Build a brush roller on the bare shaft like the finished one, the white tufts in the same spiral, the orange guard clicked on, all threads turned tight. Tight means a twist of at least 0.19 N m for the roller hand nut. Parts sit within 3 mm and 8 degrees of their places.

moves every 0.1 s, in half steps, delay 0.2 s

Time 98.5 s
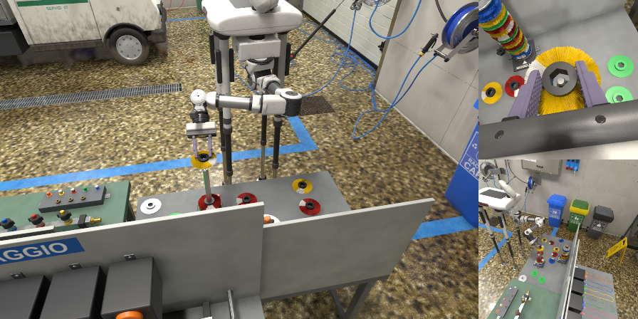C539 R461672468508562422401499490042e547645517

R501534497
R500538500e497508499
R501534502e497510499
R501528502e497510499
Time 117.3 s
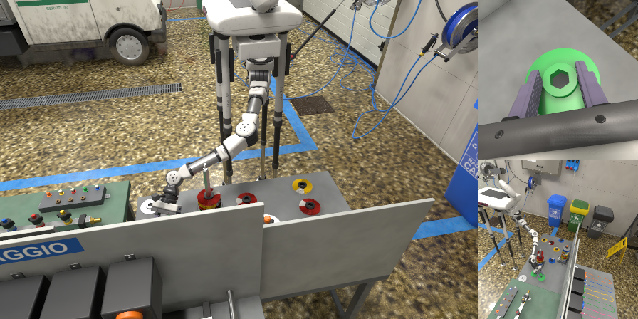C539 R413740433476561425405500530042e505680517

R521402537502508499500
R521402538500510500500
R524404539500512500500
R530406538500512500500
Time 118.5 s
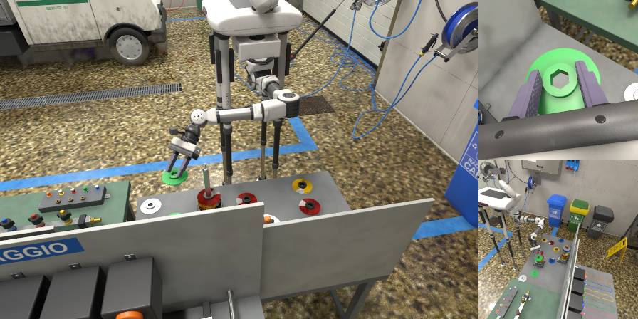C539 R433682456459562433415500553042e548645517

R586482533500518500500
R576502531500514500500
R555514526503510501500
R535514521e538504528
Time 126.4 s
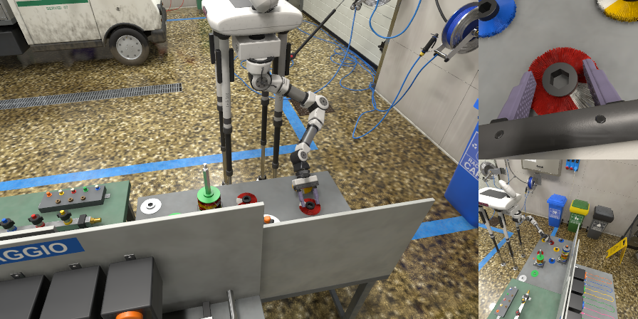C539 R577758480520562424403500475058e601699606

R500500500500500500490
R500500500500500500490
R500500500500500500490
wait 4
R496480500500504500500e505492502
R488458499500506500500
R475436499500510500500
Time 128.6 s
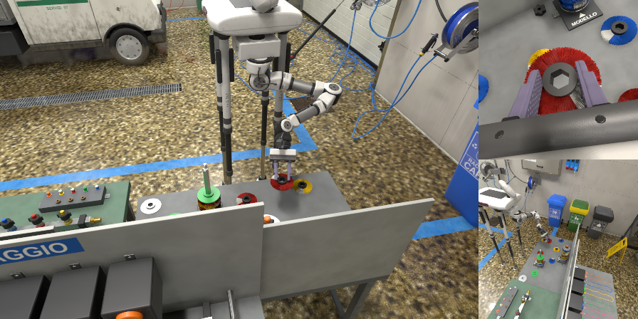C539 R538712477493562422400500509042e608670584

R412430490500520500500
R411432488500520500500
R410434489500520500500
R410436489498520501500
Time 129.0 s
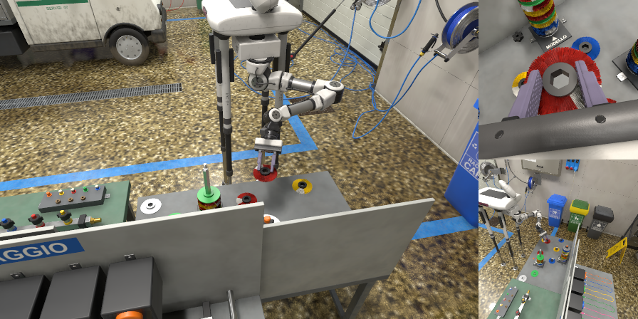C539 R519697475483562423403500522042e605660569

R408438490498520501500
R405442489500520500500
R402446488500520500500
R400454488500520500500
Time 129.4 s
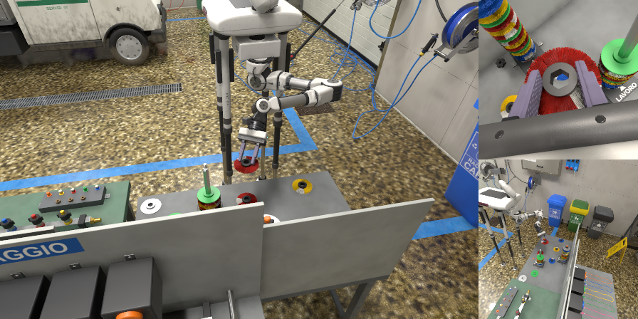C539 R501684473473562426406500535042e598650555

R397464487498520501500
R401478489498516501500
R411492491500514500500
R434504493500510500500
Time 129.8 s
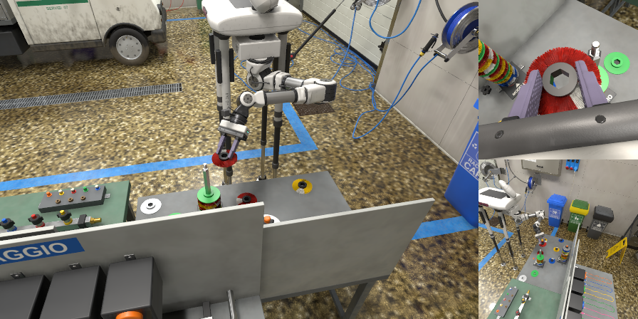C539 R477673470461562432413500550042e585643540

R457508495
R479506497
hold
R500502500500502500500
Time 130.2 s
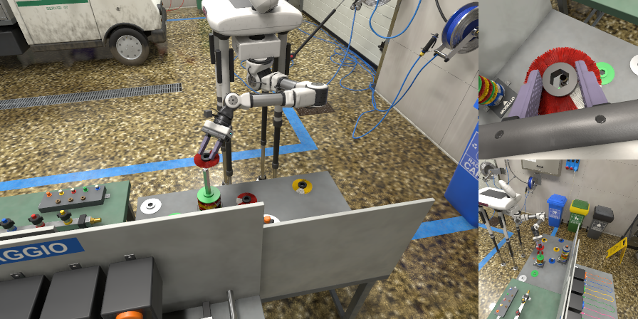C539 R462672469456562435417500556042e575643531

hold
hold
R501502493
R500508487500502500500
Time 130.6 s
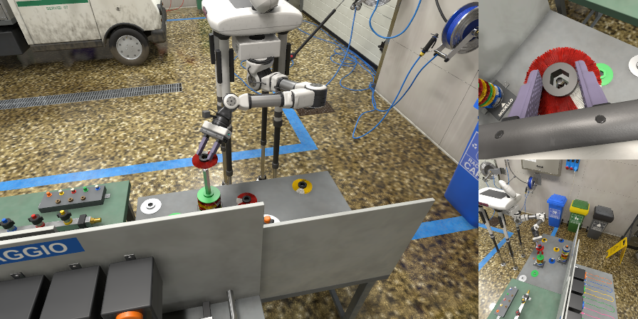C539 R461673468456562435418500557042e574643531

R499520489
R498530496
R497532499
R500532500
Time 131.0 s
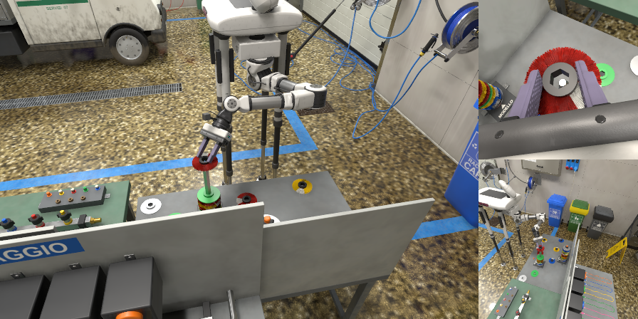C539 R461674467455562435418500557042e574645530

R501528502
R501528502
R500536500
R500550500
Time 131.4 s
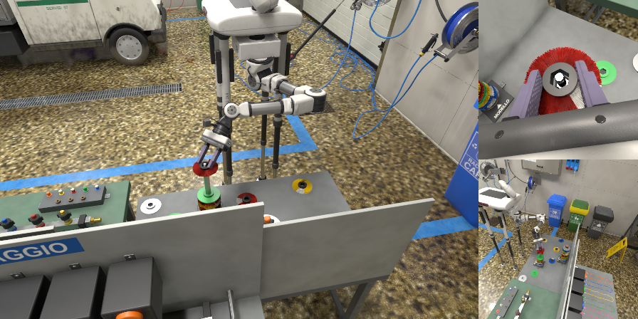C539 R461682466455562435418500557042e574649530

R502568499
R502580499
R502588499
R502586499
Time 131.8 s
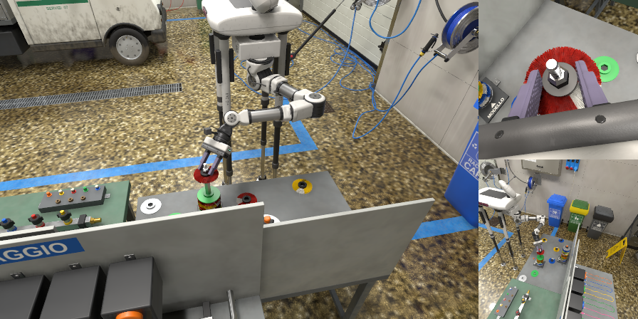C539 R461692466455562435418500558042e575656530

R503572501
R503554501
R502534499
R502518499500498500530
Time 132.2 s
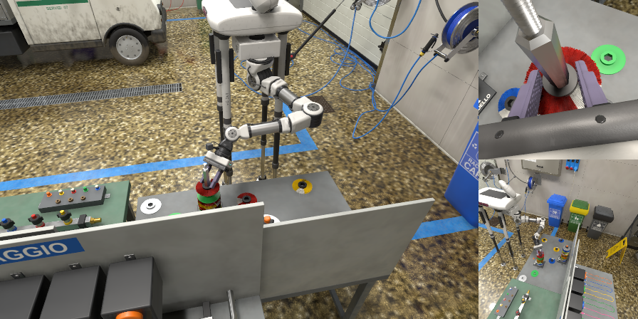C539 R461710466455562435418500558042e574668530

hold
R502498499
hold
hold
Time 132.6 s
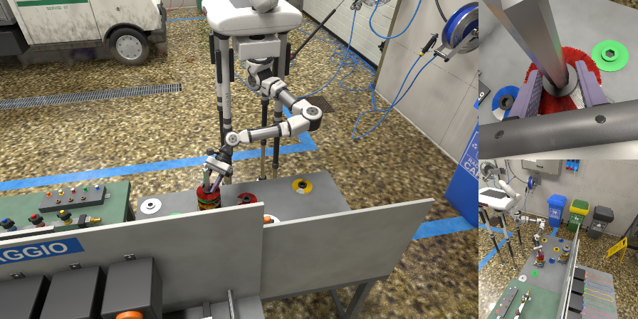C539 R461715466455561435418500557042e574672531

hold
hold
hold
hold
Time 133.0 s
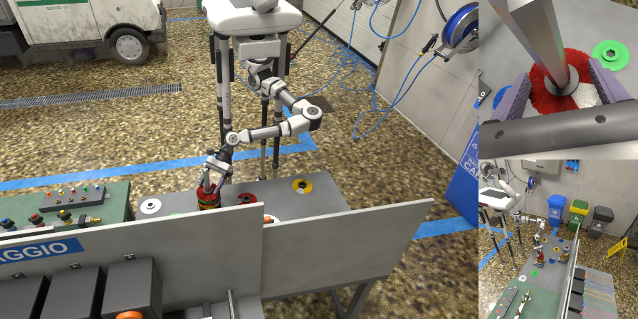C539 R461715466455561435418500557072e574671531

hold
R512490514500494500500
R528482529500488500500
R550478538500480500500
R567482540500474500500
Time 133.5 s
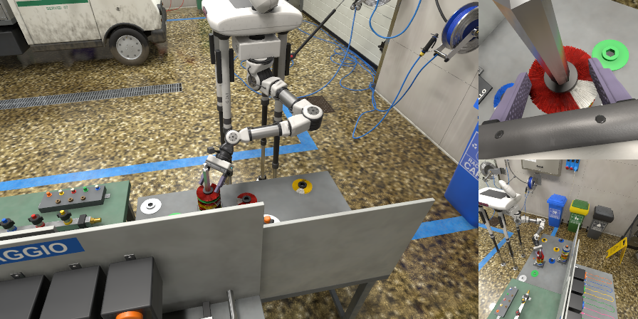C539 R463713468457561434416500555072e575671531

R583492537500468500500
R592502532502464499500
R596512526502462499500
R595520524500462500500
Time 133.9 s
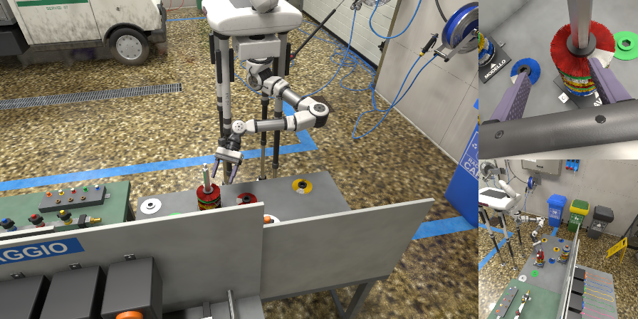C539 R476710475468561427408500540072e583672538

R596526521500462500500
R596530521500462500500
R595534524502462499500
R594536527502462499500
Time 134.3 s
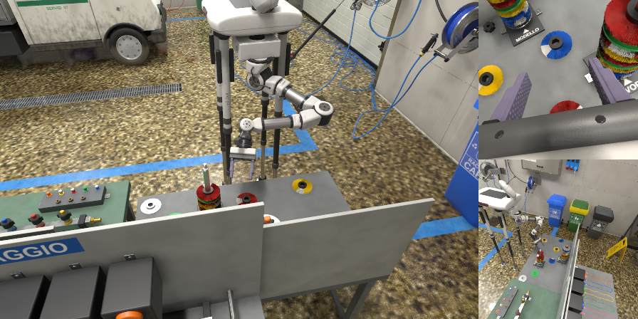C539 R499715481492561421400500510072e591676548

R592538528500462500500
R591540530499464498500e521530555
R590542533501464497500
R589542538502462499500
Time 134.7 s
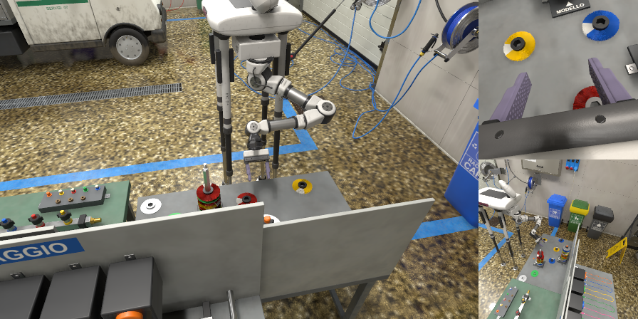C539 R516722486511561422401499485072e596681559

R589540543500462500500
R586538546500464500500
R583538550500464500500
R581538555500462500500
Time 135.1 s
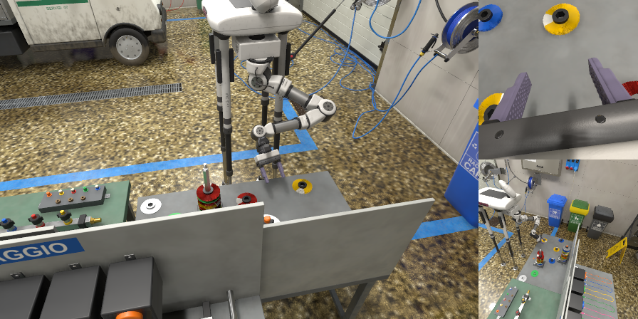C539 R536730495532561428409500459072e600686571

R581536560502462499500e508522565
R578532562502464499500
R570528559500466500500
R562526552500470500500
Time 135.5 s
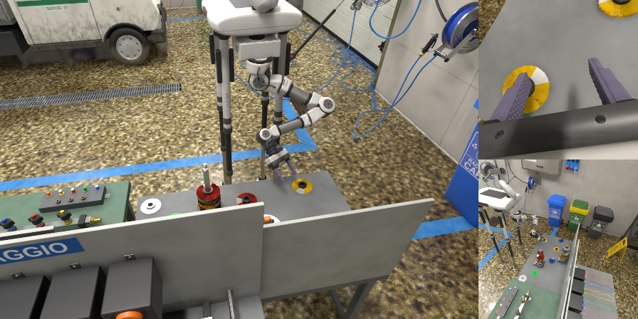C539 R556739508552562441425500433072e603690585

R544522534502476499500
R527516518502484499500
R513508507500492500500
hold
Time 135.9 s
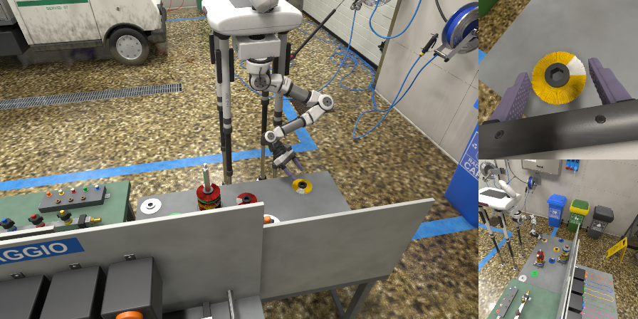C539 R567744518563562453440500420072e604692596

hold
hold
R514522488500500500488
R529544481
R528552484
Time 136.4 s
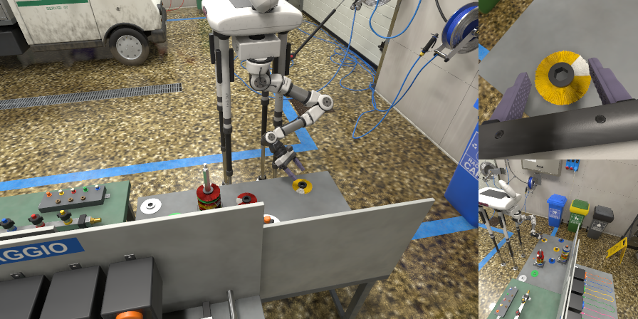C539 R569745518564561454442500419072e604692596

R519550488
R508538494
R504524498e495512503
R500510500
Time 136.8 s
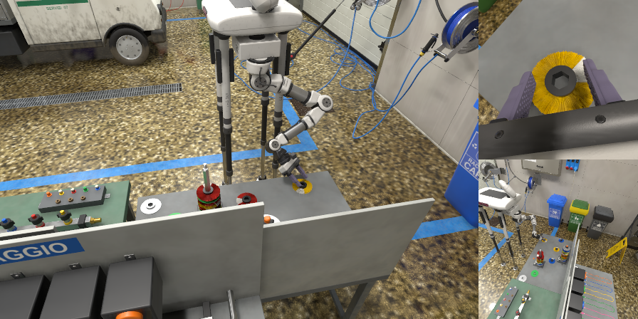C539 R574755515564561454442500418060e603693597

hold
hold
R500500500500500500460
R500500500500500500460
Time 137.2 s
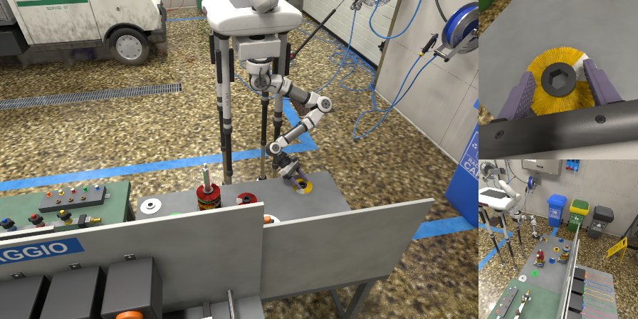C539 R574758515564561454442500419060e603695597

R500500500500500500460
hold
R500500500500500500460
R500500500500500500490
R500500500500500500490
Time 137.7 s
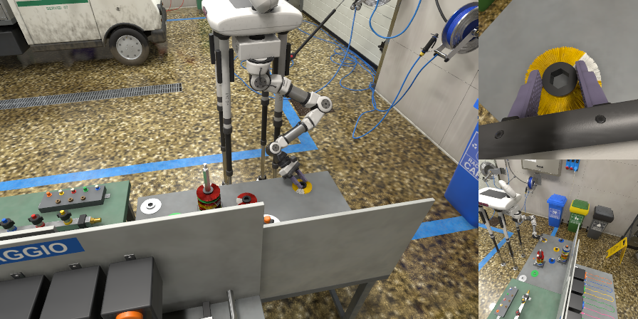C539 R574758515564561454442500419042e603695597

R500500500500500500490
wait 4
R497482495500506500500
R494460487500512500500
R486442471500518500500
R476432456500522500500
R465426444500528500500
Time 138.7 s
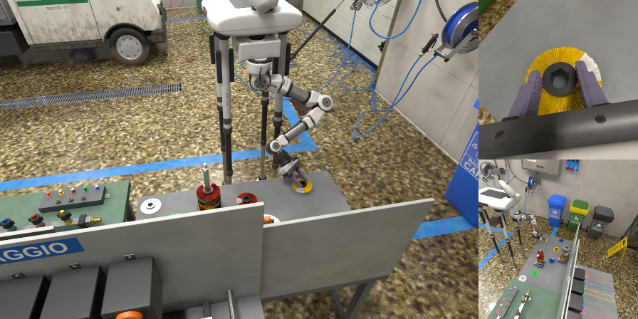C539 R574756514563561452440500420042e604692597

R455426437500530500500
R449426434500530500500e503466456
R444428437500530500500
R438430439498530501500
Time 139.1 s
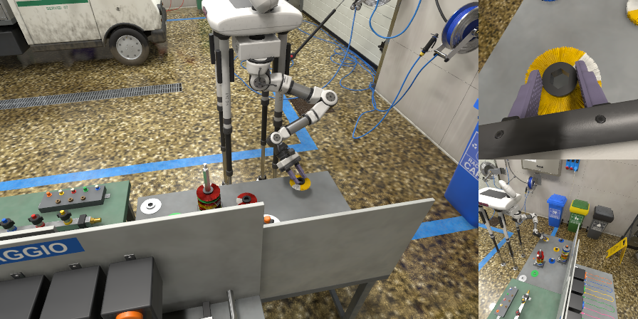C539 R566739502552562441425500434042e607682590

R436432443498530501500
R433430446500532500500
R429430453500532500500
R425430457500530500500
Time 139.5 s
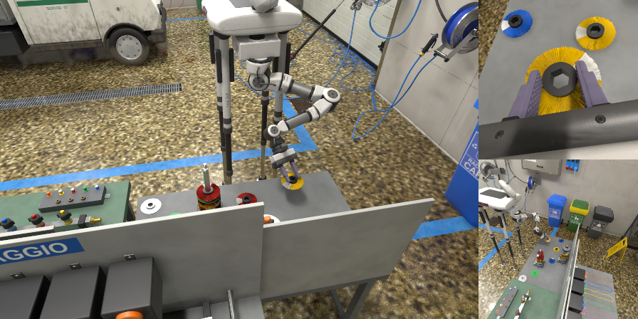C539 R553724489537562431412500452042e606675579

R422432461498530501500
R419432467498532501500
R419432471500532500500
R416432475500530500500
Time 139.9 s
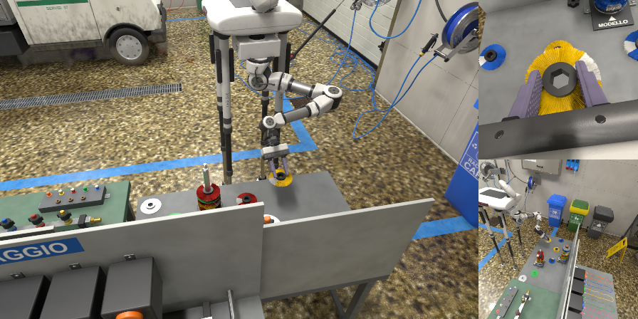C539 R537709479520562424403500474042e604666568

R413436479500530500500
R411436484498532501500
R411436487498532501500
R408440490500532500500
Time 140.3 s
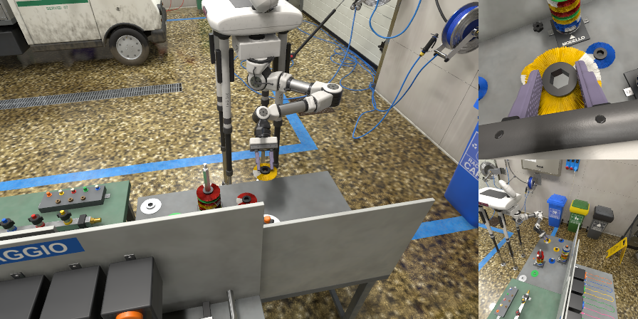C539 R519694474503562422400500497042e600658558

R404444492500532500500
R402448496500530500500
R401450498498530501500
R398458497498532501500
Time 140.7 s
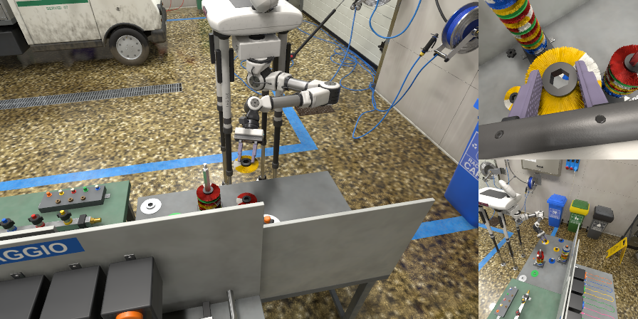C539 R501683472486562423402500518042e593650548

R397468496500532500500
R401482494500528500500
R412496490500522500500
R436508488500516500500
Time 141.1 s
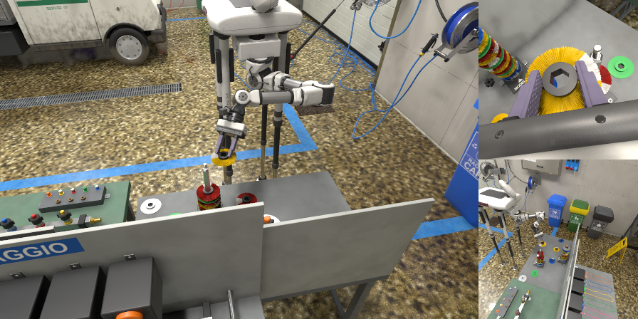C539 R477672471467562429409500542042e583645537

R459512489499510503500
R479508495
R495502498500502500500
hold
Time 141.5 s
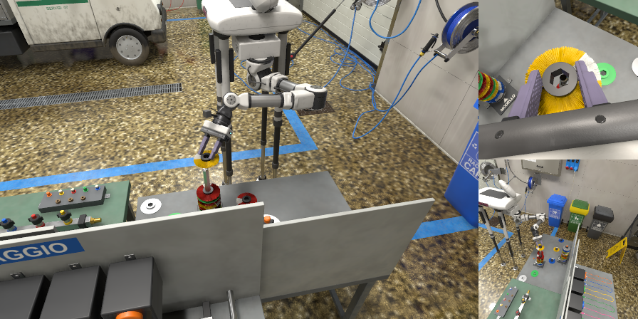C539 R462673468458562433415500553042e574646530

hold
R499502494500498500500
R498508487
R497520490
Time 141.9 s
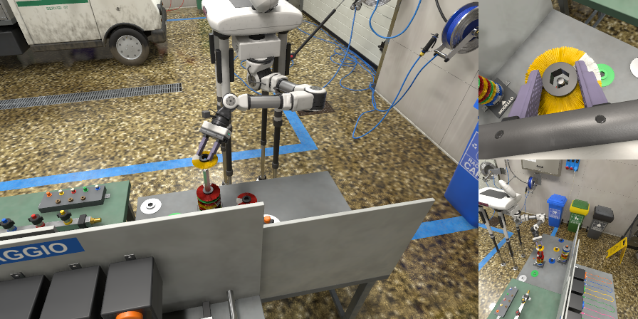C539 R461673468457562434416500554042e574646530

R499532498
R501536502
R500532500
R500528500
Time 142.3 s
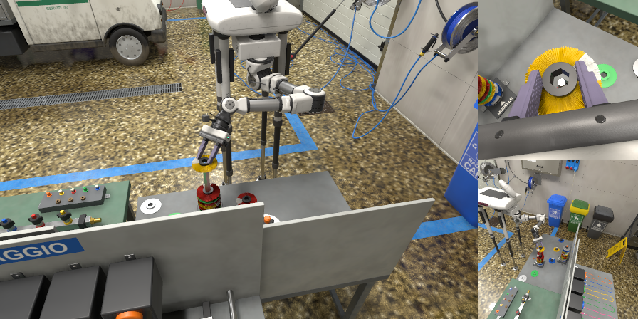C539 R461676466458562434416500553042e573649529

R500528500
R502540499
R500560500
R500582500
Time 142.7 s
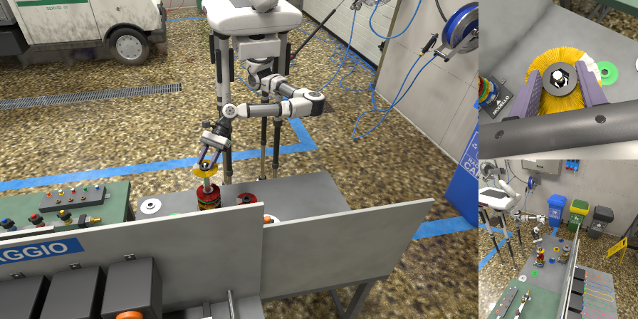C539 R461684466458562433416500554042e573653529

R500596500
R503588501
R503568501
R501542502
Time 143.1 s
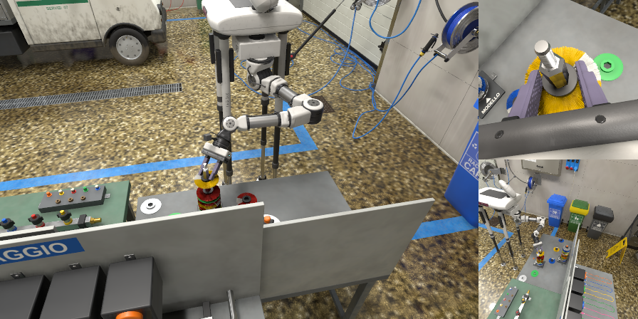C539 R461697466458562434416500554042e573663529

R501522502500498500530
hold
R500498500
hold
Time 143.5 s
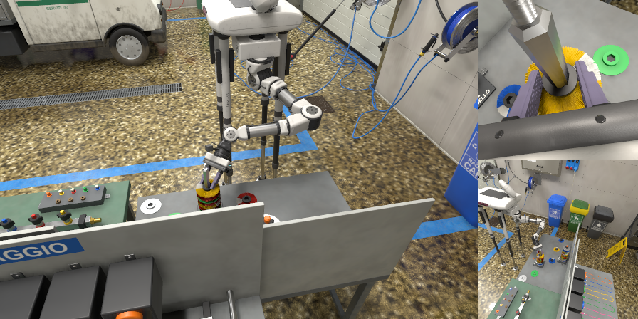C539 R461710466458561433416500553042e573670530

hold
hold
hold
hold
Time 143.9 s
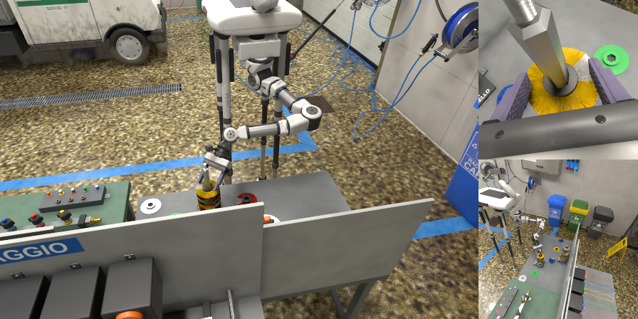C539 R461711466458561433415500553072e573670530

hold
R512494514500502500500
R523490533
R537494551500504500500
R548502561500506500500
R560520562500508500500
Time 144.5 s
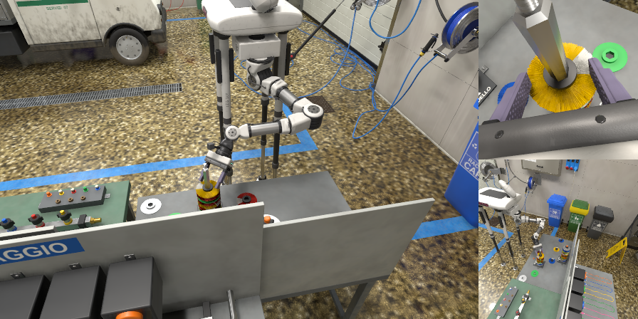C539 R463709470458561433416500554072e576669532

R564536560500508500500
R565550555502508499500
R564558548502510499500
R564564539500510500500
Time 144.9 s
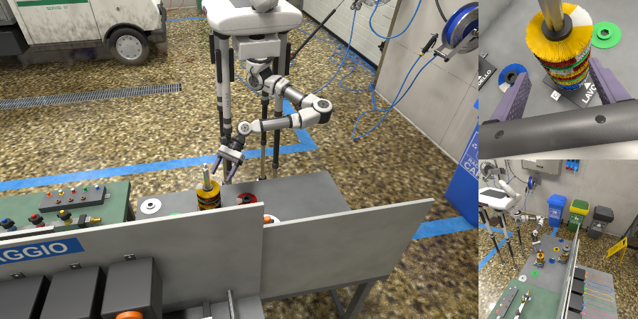C539 R475713483454561435418500558072e589670545

R564566535501510502500
R564568530501510502500e539504579
R566568525500510500500e530498570
R561566519500510500500e522490552
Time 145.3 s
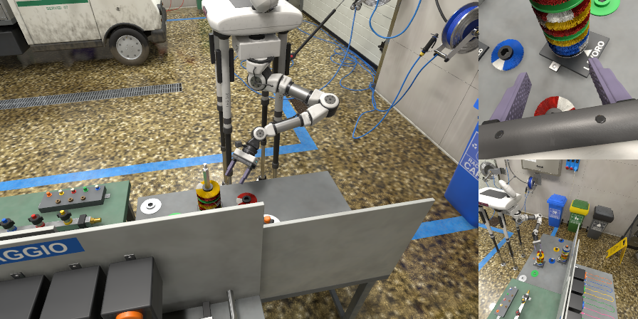C539 R489727492450561439423500564072e601673563

R552560510502510499500e513486531
R532550502502508499500e505494511
R513536496500506500500
R503520496
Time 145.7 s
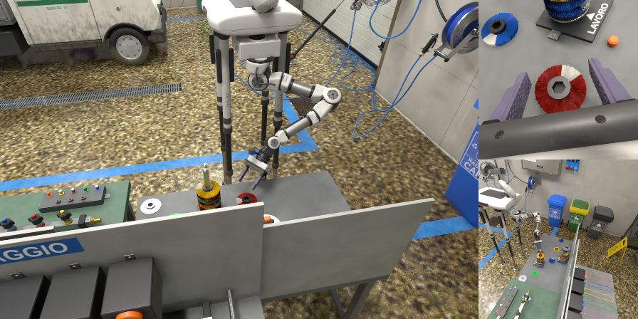C539 R502741496445561443428500569072e606672575

hold
hold
hold
hold
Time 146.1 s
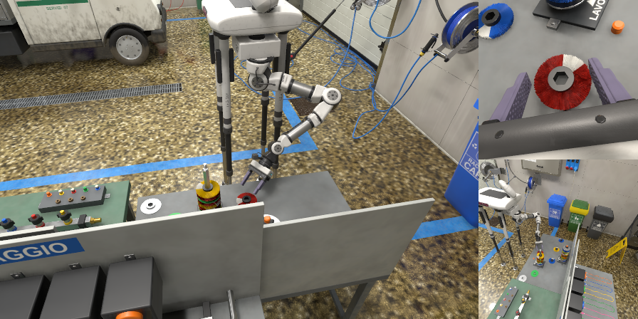C539 R504746496444561445430500571072e606672575

R493520490500500500488
R486540480
R486552480
R491550487
R495538494
